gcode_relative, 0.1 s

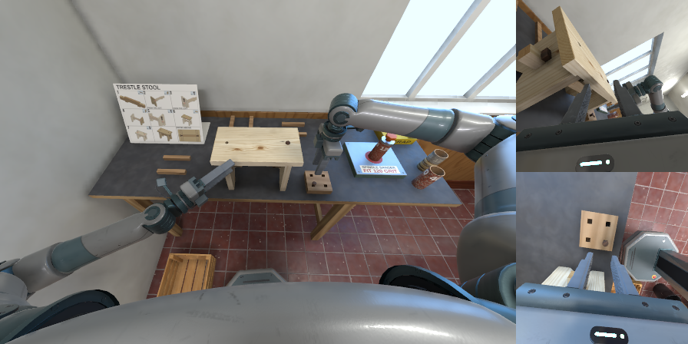R 529 -270 156, 0 -1 -100, -100 10 0, 40. L 497 71 227, 66 -75 0, -26 -22 94, 50. Base. Head -4 54. Camera 128 -5 702, 58 -4 -81, -7 -100 0

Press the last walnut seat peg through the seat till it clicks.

T1 G91 G1 X-0.9 Y-2.0 Z-12.7
T2 G91 G1 X0.0 Y-0.3 Z0.0
